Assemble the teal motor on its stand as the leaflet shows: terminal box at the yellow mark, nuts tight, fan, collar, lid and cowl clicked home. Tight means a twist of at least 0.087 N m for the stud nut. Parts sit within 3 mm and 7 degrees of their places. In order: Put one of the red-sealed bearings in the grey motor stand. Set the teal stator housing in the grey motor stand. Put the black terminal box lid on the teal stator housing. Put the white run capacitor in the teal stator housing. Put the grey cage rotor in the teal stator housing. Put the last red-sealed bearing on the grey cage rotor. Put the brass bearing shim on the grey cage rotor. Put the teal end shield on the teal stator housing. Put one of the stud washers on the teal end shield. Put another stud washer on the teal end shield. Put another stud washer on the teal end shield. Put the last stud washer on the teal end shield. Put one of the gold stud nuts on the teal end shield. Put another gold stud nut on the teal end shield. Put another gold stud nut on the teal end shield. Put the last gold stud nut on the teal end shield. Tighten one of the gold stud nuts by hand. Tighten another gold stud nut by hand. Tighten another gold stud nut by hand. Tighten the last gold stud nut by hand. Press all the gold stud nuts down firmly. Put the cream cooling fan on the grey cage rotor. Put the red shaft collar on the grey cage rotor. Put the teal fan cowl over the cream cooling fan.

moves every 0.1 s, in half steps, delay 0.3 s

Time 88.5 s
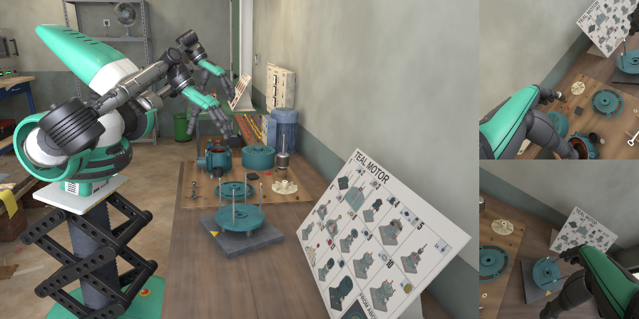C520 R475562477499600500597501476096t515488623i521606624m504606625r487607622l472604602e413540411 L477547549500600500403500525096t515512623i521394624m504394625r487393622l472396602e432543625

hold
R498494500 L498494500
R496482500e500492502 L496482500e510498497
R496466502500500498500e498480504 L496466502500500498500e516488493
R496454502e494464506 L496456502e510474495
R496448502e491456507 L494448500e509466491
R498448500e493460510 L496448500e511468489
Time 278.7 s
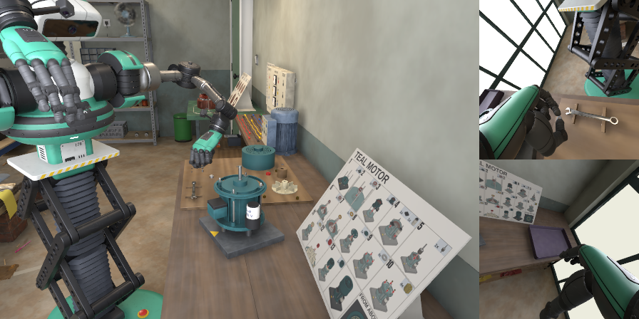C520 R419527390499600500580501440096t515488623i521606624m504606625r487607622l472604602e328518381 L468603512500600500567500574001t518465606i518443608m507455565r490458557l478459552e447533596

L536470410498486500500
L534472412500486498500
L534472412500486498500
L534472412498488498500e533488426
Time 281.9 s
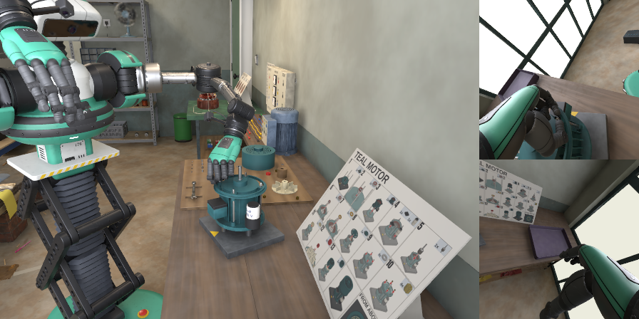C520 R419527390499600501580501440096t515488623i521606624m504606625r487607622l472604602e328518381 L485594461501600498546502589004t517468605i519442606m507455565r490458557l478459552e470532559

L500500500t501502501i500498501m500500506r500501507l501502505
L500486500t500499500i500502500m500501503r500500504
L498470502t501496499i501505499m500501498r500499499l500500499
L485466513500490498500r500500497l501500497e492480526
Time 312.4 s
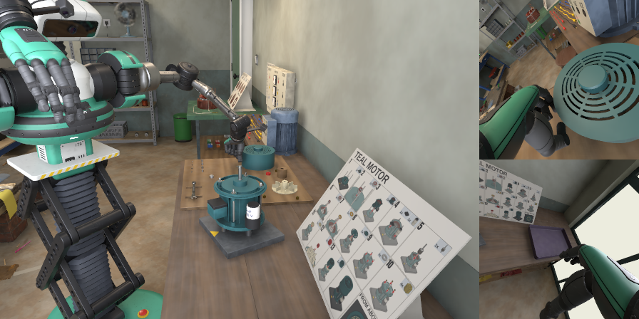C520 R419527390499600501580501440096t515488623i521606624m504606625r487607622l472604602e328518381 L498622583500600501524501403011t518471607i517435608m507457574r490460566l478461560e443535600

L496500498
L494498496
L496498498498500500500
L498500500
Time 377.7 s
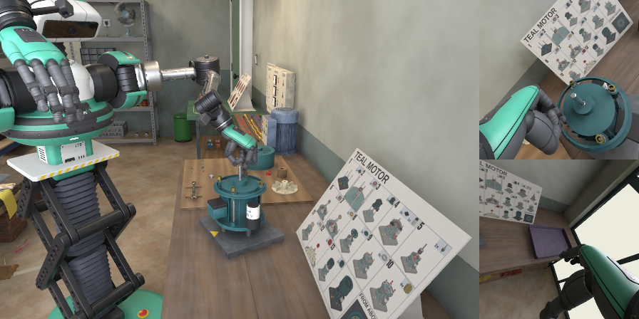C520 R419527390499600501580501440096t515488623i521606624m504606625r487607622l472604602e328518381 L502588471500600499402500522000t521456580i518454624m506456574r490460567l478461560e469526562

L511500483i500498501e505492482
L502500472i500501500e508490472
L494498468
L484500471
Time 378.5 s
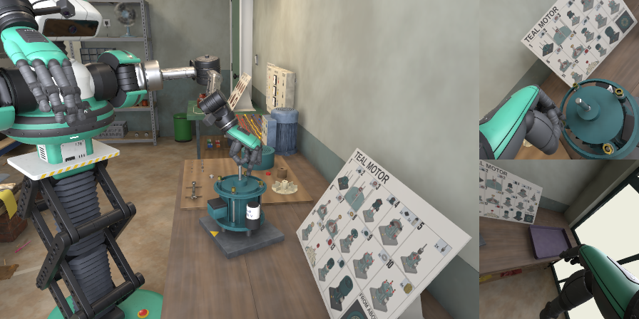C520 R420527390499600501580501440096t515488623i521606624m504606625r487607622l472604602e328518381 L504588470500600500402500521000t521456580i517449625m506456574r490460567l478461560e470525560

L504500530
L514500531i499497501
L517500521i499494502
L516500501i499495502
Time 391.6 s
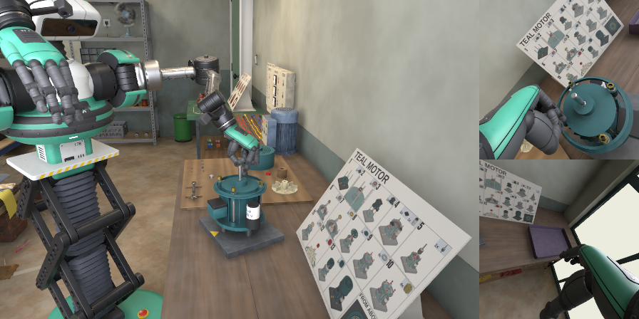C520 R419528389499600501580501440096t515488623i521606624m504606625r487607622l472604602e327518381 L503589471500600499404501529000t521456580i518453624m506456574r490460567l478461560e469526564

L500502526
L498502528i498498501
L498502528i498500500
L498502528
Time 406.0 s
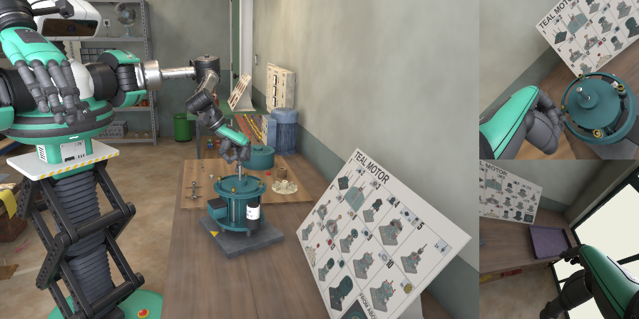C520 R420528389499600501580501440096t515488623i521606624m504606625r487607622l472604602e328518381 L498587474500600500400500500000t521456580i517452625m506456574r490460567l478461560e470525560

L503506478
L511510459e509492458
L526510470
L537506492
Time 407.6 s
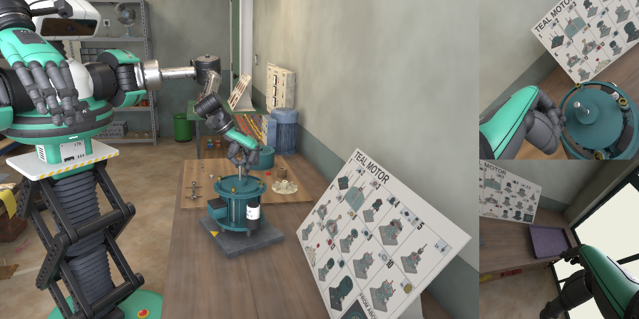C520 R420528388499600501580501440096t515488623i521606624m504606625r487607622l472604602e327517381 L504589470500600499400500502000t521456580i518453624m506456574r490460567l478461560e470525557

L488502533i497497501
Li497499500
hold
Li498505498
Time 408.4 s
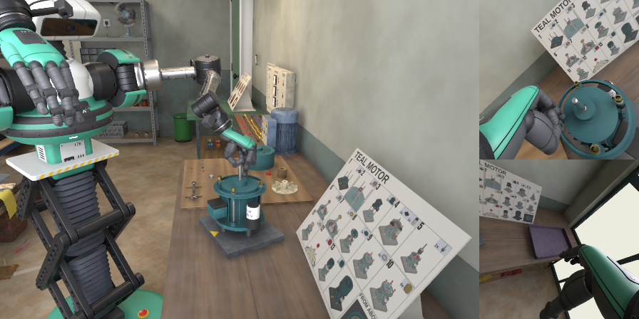C520 R420528388499600501580501440096t515488623i521606624m504606625r487607622l472604602e328517381 L502589470500600498400500503000t521456580i517447626m506456574r490460567l478461560e470525558

L474502536
L474502534i500512496
L476500530i501517495
L480498525i501521494
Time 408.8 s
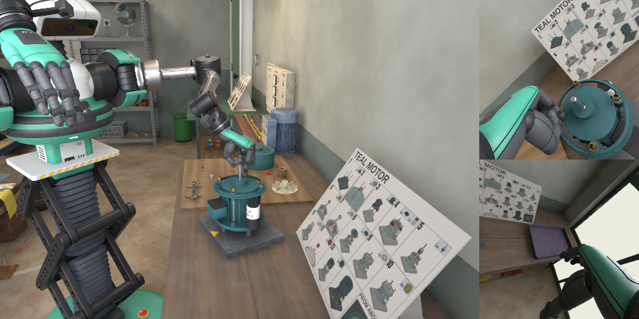C520 R420528388499600501580501440096t515488623i521606624m504606625r487607622l472604602e328517381 L500588470501600498400501503000t521456580i516441627m506456574r490460567l478461560e470525558

L494494526i501515496
L507492514i500501500
L510500505i499497501
Li500498501
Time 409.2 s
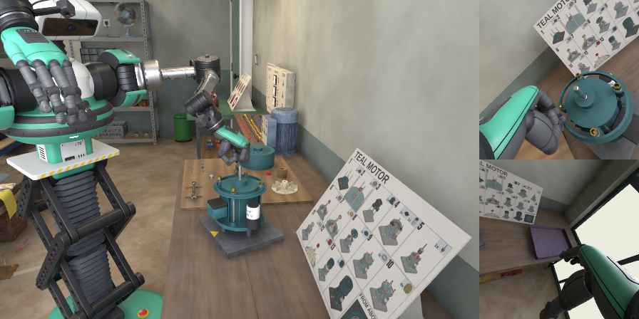C520 R420527391499600501580501440096t515488623i521606624m504606625r487607622l472604602e328517381 L497588474500600500400500501000t521456580i518456623m506456574r490460567l478461560e470525559

L502500498i500498501
hold
hold
Li499499500
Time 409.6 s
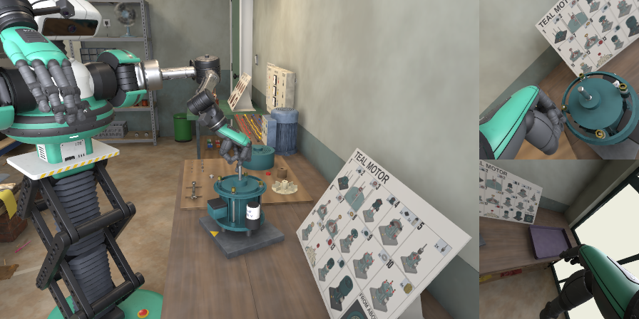C520 R420528390499600501580501440096t515488623i521606624m504606625r487607622l472604602e328517381 L498588474500600501400500501000t521456580i518454624m506456574r490460567l478461560e470525560

L500500502
hold
Li500498501
Li500498501
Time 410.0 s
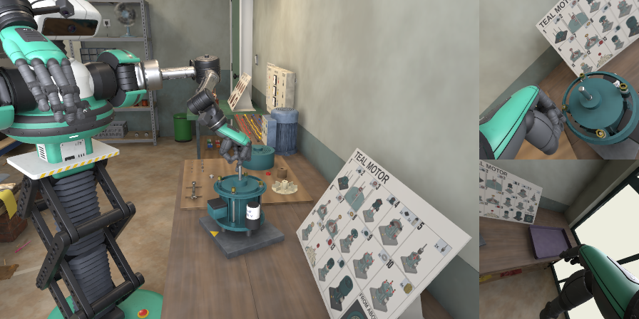C520 R419527390499600500580501440096t515488623i521606624m504606625r487607622l472604602e328517381 L498588475500600500400500501000t521456580i517454624m506456574r490460567l478461560e470525560

hold
hold
L502502476
L507504456498500500500
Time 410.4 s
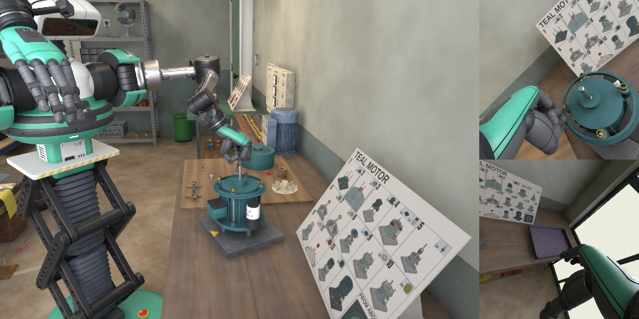C520 R419527390499600501580501440096t515488623i521606624m504606625r487607622l472604602e328517381 L498588475500600500400500501000t521456580i518453624m506456574r490460567l478461560e470525560

L522506467e506494466
L535506490
L527502520
L509500539
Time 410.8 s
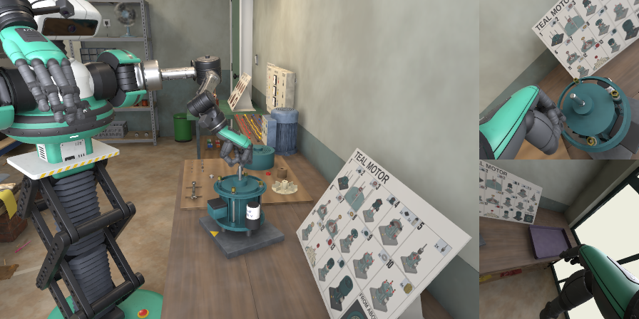C520 R419527390499600500580501440096t515488623i521606624m504606625r487607622l472604602e328517381 L499588469500600500400500501000t521456580i518453624m506456574r490460567l478461560e471525555

L500500532
Li499499500
hold
hold
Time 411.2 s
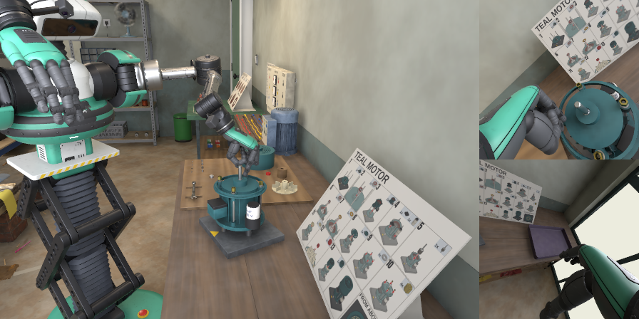C520 R419528389499600501580501440096t515488623i521606624m504606625r487607622l472604602e327517381 L503589470500600498400500502000t521456580i518452625m506456574r490460567l478461560e470525557

L502502526
Li498500500
hold
L500502528i498500500
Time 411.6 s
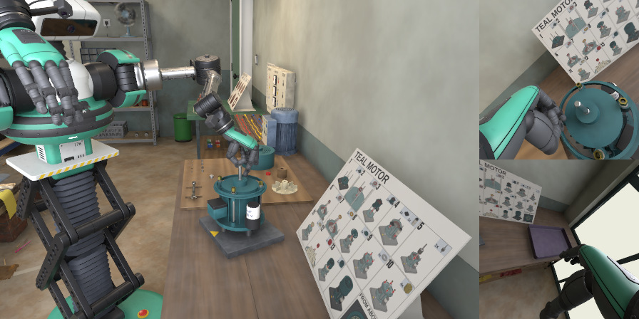C520 R419528389499600501580501440096t515488623i521606624m504606625r487607622l472604602e327517381 L503589470500600498400500502000t521456580i518451625m506456574r490460567l478461560e470525557

L494500530i498500500
L488500531i498501500
L490500531
hold
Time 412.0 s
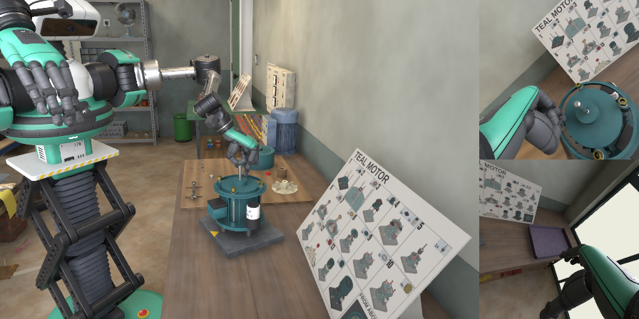C520 R420528388499600501580501440096t515488623i521606624m504606625r487607622l472604602e328517381 L503589470500600498400500502000t521456580i518451625m506456574r490460567l478461560e470525558

Li498504499
Li498505498
hold
L496502532i499508497
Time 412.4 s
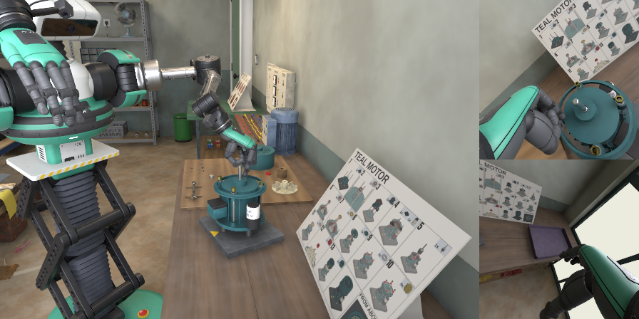C520 R420528388499600501580501440096t515488623i521606624m504606625r487607622l472604602e328517381 L502588470500600497400500503000t521456580i517446626m506456574r490460567l478461560e470525558

L488500533i500509497
L478498533i500510497
L474498534
L472500532
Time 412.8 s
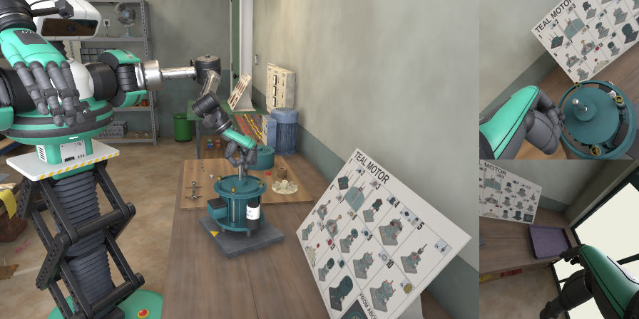C520 R420528388499600501580501440096t515488623i521606624m504606625r487607622l472604602e328517381 L502589470500600497400500503000t521456580i517448626m506456574r490460567l478461560e470525558

L474498528i502517494
L486488507i500505498
L502492500i499497501
L512498503i499496502
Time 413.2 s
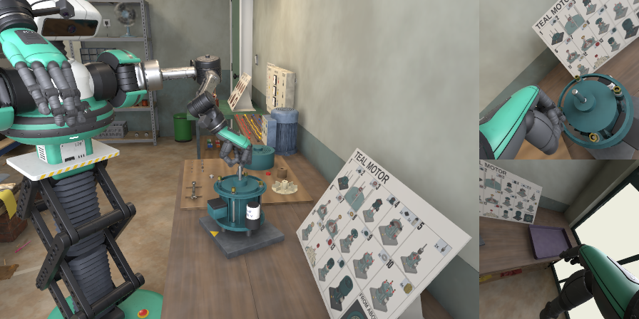C520 R420528389499600501580501440096t515488623i521606624m504606625r487607622l472604602e328517381 L498589473500600499400500501000t521456580i518455624m506456574r490460567l478461560e470525559

L510500503i499496502
hold
hold
hold
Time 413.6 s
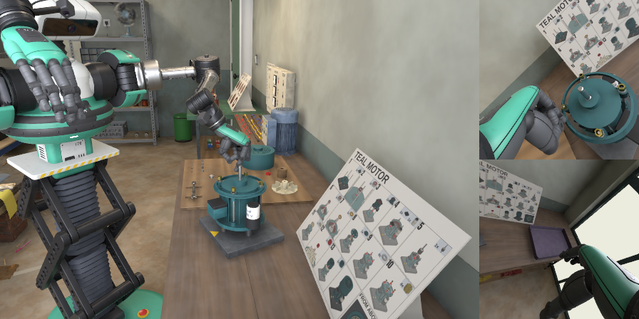C520 R420527390499600501580501440096t515488623i521606624m504606625r487607622l472604602e328517381 L498587474500600500400500501000t521456580i518454624m506456574r490460567l478461560e469525560

L501502482
L505506462502500498500
L520506469
L535506492e503498490
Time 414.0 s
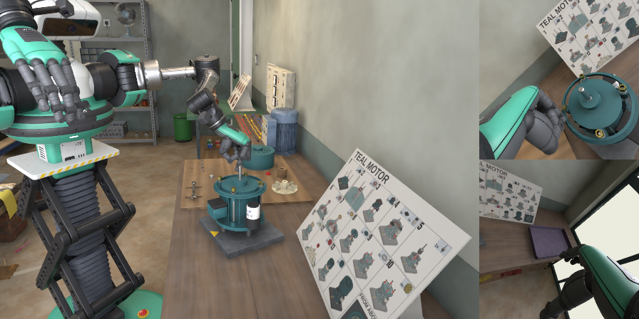C520 R419527390499600500580501440096t515488623i521606624m504606625r487607622l472604602e328517381 L498587474500600499400500501000t521456580i517454624m506456574r490460567l478461560e470525560

Re502500500 L525504522e497498518
L507500539e492500536
L502496534
L502498530
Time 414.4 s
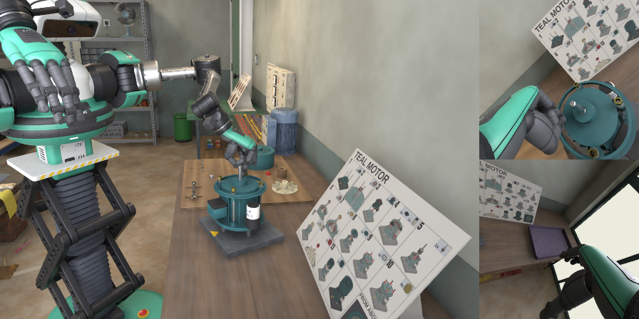C520 R419528390499600501580501440096t515488623i521606624m504606625r487607622l472604602e328518381 L503589470500600501400500501000t521456580i517454624m506456574r490460567l478461560e471525554

Li499497501
Li499497501
L504500530i499496501
hold
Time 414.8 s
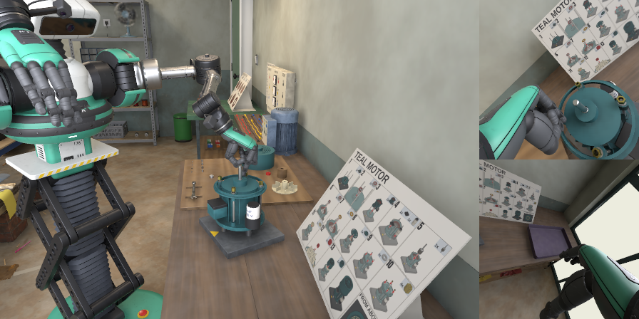C520 R419528388499600501580501440096t515488623i521606624m504606625r487607622l472604602e327517381 L502589470501600499400501502000t521456580i518454624m506456574r490460567l478461560e470525557

Li498495501
hold
L496498532
L490498531i497495501
L492498532i497495501
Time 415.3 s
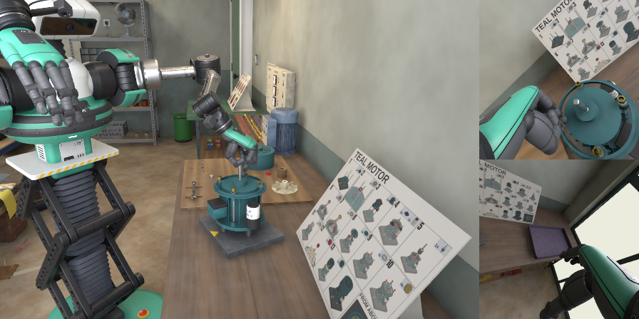C520 R419528388499600501580501440096t515488623i521606624m504606625r487607622l472604602e327517381 L502589471501600499400501502000t521456580i519454624m506456574r490460567l478461560e470525558

hold
Li497499500
hold
hold
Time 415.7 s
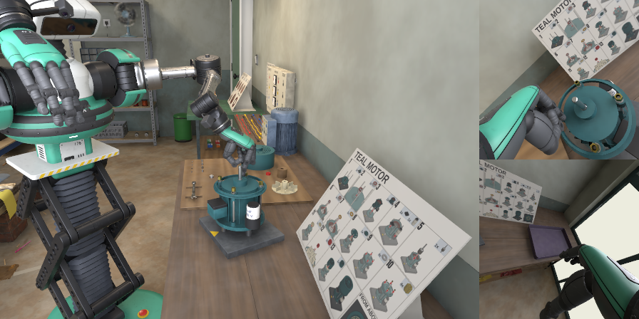C520 R420528388499600501580501440096t515488623i521606624m504606625r487607622l472604602e327517381 L501588470501600499400501503000t521456580i518449625m506456574r490460567l478461560e470525558

L500500534i497502499
L492500534
L484498535i497503499
L478498535
L477492513i499502499
L484494493i500501500
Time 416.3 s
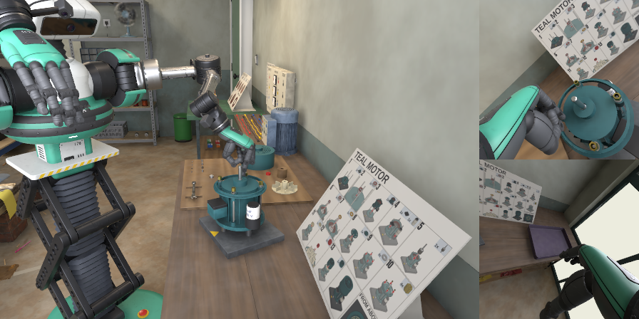C520 R420528388499600501580501440096t515488623i521606624m504606625r487607622l472604602e327517381 L500588470501600499400501503000t521456580i517447626m506456574r490460567l478461560e470525558

L491494481
L503496492
L511496509
hold
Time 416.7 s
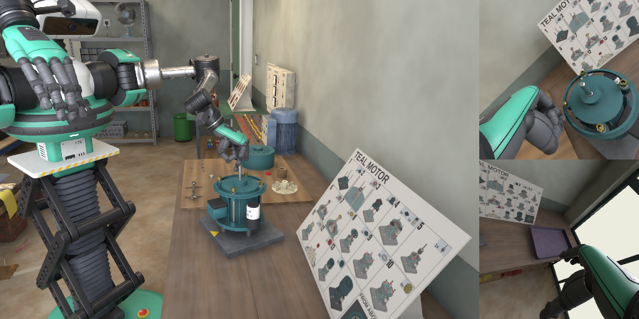C520 R419527391499600500580501440096t515488623i521606624m504606625r487607622l472604602e328517381 L496587476501600500400501501000t521456580i517452624m506456574r490460567l478461560e469525560

L501498508
hold
L500500498
hold
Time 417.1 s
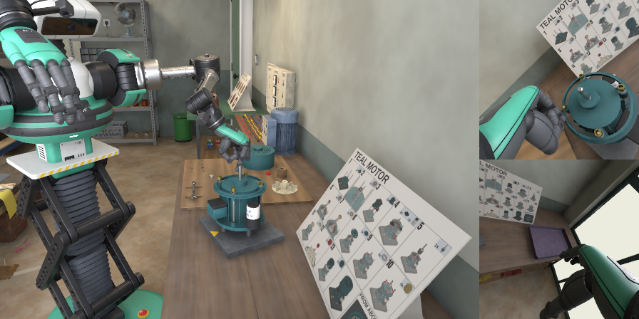C520 R419527390499600501580501440096t515488623i521606624m504606625r487607622l472604602e327517381 L497587475501600500400501501000t521456580i517452625m506456574r490460567l478461560e470525560

hold
hold
L500500500
hold
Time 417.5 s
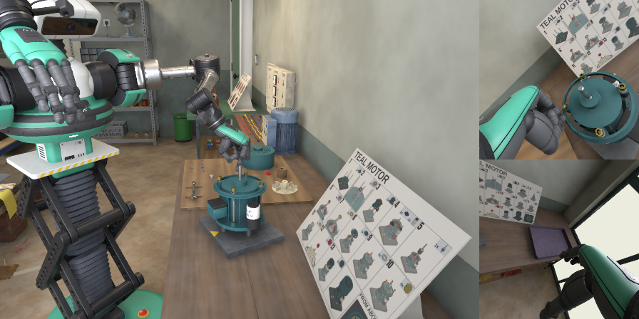C520 R419527390499600501580501440096t515488623i521606624m504606625r487607622l472604602e327517381 L497587475501600500400501501000t521456580i517452625m506456574r490460567l478461560e470525560

hold
hold
L506504476500500502500
L515510459
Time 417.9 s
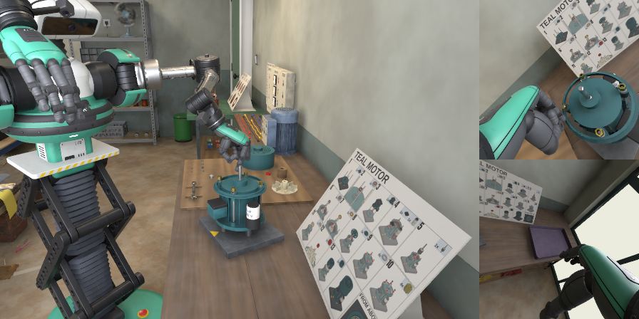C520 R419527390499600500580501440096t515488623i521606624m504606625r487607622l472604602e327517381 L497587475501600500400501501000t521456580i517452625m506456574r490460567l478461560e470525560

L528512468
L537508490
L525504518498500500500
L509502539i500501500e494498534
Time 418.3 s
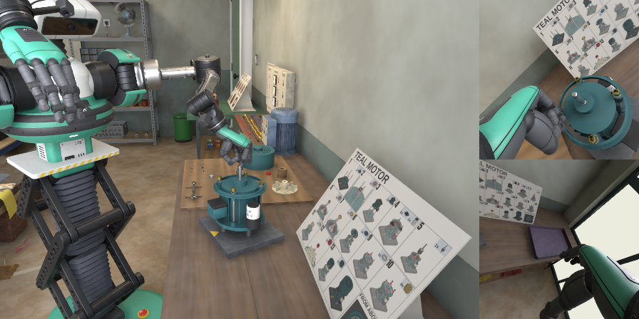C520 R419527390499600500580501440096t515488623i521606624m504606625r487607622l472604602e327517381 L499588470500600500400500501000t521456580i517452625m506456574r490460567l478461560e471525555

L500502532e494494528
Li499498501
hold
Li499497501
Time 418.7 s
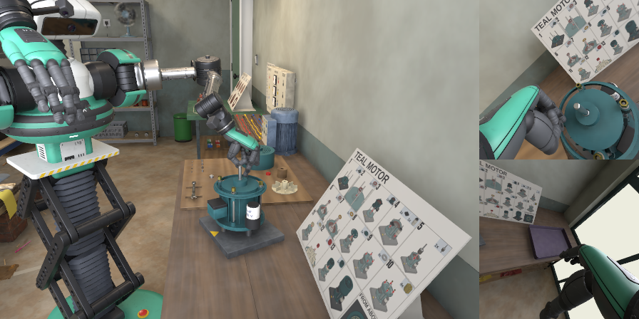C520 R419527389499600501580501440096t515488623i521606624m504606625r487607622l472604602e327517381 L504589470500600499400500502000t521456580i518454624m506456574r490460567l478461560e471525556

hold
hold
Li499498501
L502502526i498497501
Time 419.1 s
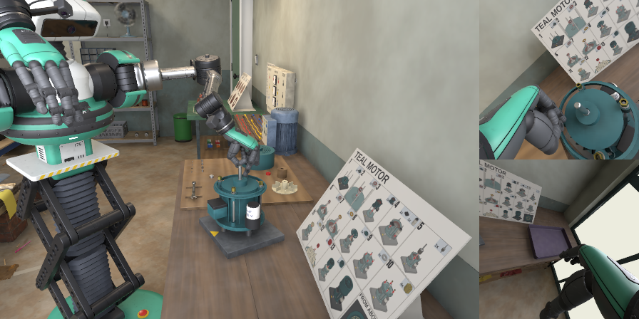C520 R419528389499600501580501440096t515488623i521606624m504606625r487607622l472604602e328518381 L504589470500600498400500502000t521456580i518453624m506456574r490460567l478461560e470525557

L494502528
L488500527
L490502527
Li498502499
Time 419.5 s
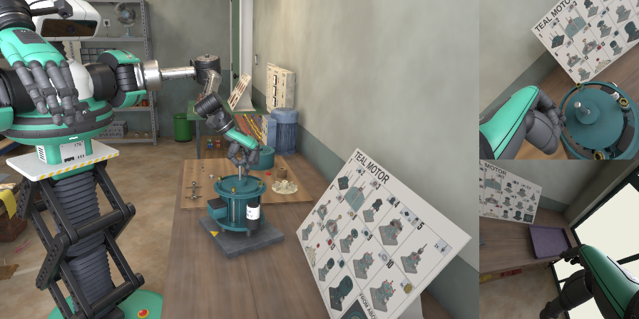C520 R419528389499600501580501440096t515488623i521606624m504606625r487607622l472604602e328518381 L504589470500600498400500502000t521456580i518453624m506456574r490460567l478461560e470525557

Li498503499
Li498503499
Li499506498
L498504530i498504498
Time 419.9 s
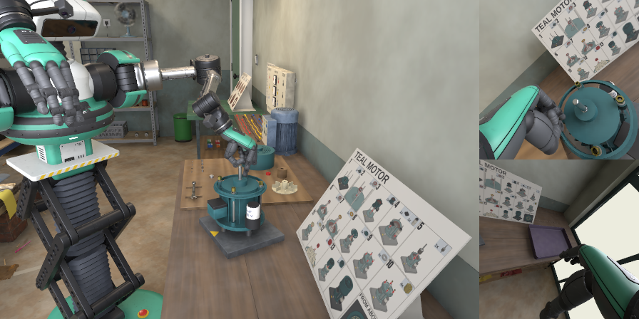C520 R420528389499600501580501440096t515488623i521606624m504606625r487607622l472604602e328518381 L502589470500600498400500502000t521456580i517447626m506456574r490460567l478461560e470525557

L490502529i499505498
L482502531i499507498
L476502530i500510497
L474500530i501515495
L478498525
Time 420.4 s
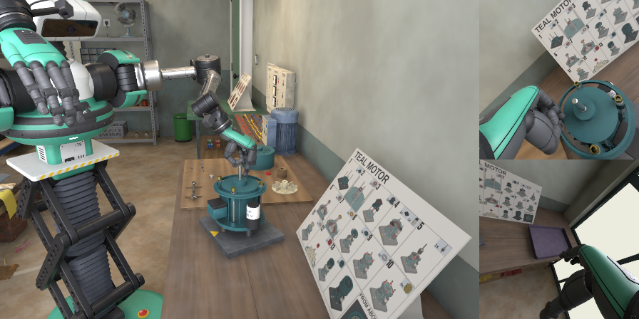C520 R420528389499600501580501440096t515488623i521606624m504606625r487607622l472604602e328518381 L501588470500600498400500503000t521456580i516444627m506456574r490460567l478461560e470525558

L485494515i501512496
L500492504i499499501
L512498505i499496502
L512500503
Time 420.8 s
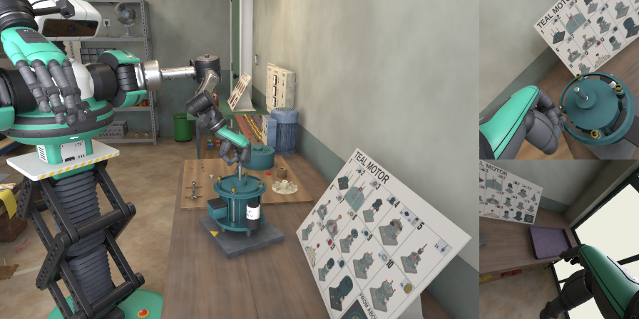C520 R420527390499600501580501440096t515488623i521606624m504606625r487607622l472604602e328518381 L497588474500600499400500501000t521456580i518456623m506456574r490460567l478461560e470525559

hold
Li500499500
L498498504
hold
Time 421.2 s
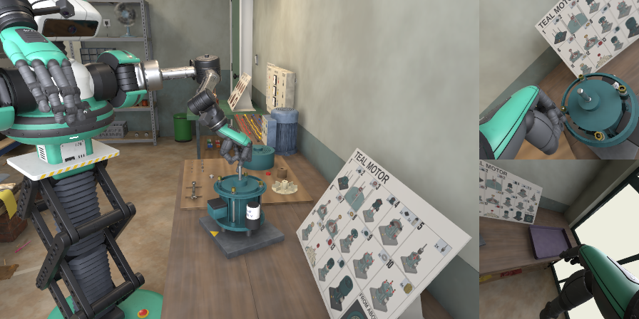C520 R420528390499600501580501440096t515488623i521606624m504606625r487607622l472604602e328518381 L499588474499600500400499501000t521456580i517453624m506456574r490460567l478461560e470525559

Li500501500
L500492498i500500501
L500480500
L484478493
